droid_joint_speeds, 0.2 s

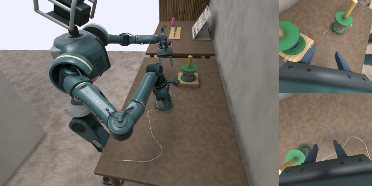R joints 65 44 -67 116 -122 98 78, 467 -183 183, 31 -7 -95, -25 -97 -1, 51. L joints 47 54 -44 80 -75 79 -70, 510 274 150, 8 -67 -74, -99 -12 1, 65. Torso joints 437. Base. Camera 378 -815 765, -7 78 -62, 100 1 -9

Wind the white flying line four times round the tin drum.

[-0.04, 0.40, 0.10, 0.39, 0.07, 0.02, -0.05, 0.54, 0.00, -0.01, 0.00, -0.01, 0.00, 0.00, -0.01, 0.40, 0.000, 0.000, 0.000, 0.00]
